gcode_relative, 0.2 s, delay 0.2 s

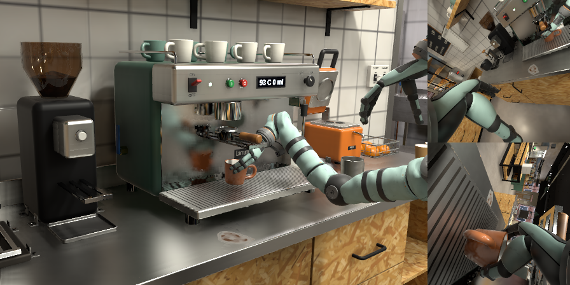R 599 -499 1032, 79 1 -62, -1 100 0, 62, tips 13 4 105, 18 79 105, 3 79 105. L 277 -54 1255, 0 0 -100, -100 0 0, 81, tips 13 10 103, 18 -89 104, 3 -89 105. Camera 509 802 1371, 12 -97 -20, -99 -12 2

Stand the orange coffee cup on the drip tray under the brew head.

T1 G91 G1 X5.9 Y-0.4 Z-4.4 A0.0 B0.0 C0.0 S46.8
T1 M100 (index) 0.0 -1.4 -0.6
T1 M100 (middle) 1.4 0.3 -0.1
T2 G91 G1 X-0.5 Y-0.1 Z0.1
